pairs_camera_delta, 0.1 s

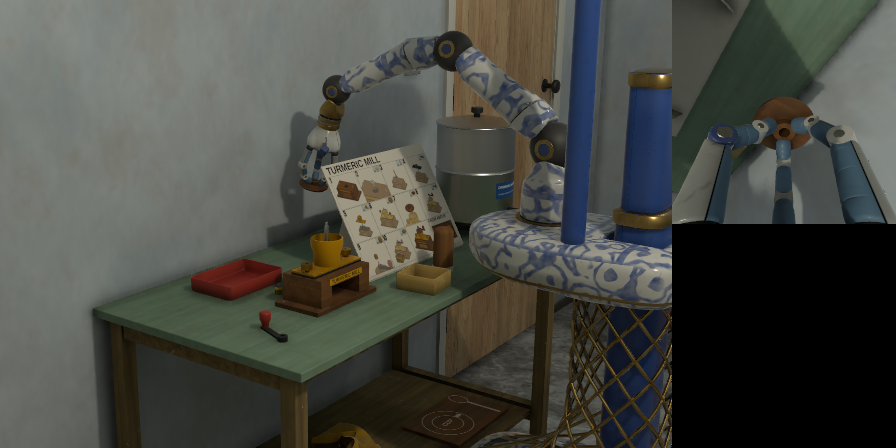R -55 -119 2601, -23 89 40, -84 -39 38, 19, tips 0 -18 146, 15 9 146, -15 8 146. Base. Camera 750, 0 -97 -26

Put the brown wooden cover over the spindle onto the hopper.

position x=-11 y=-27 z=-45 rotation rx=+0.5 ry=-1.4 rz=+3.2 grip=-15 thumb thumb_x=+0 thumb_y=+11 thumb_z=-5 index index_x=-18 index_y=-10 index_z=-10 middle middle_x=+18 middle_y=-9 middle_z=-10 | base forward=+0 left=+0 turn_left=+0.0
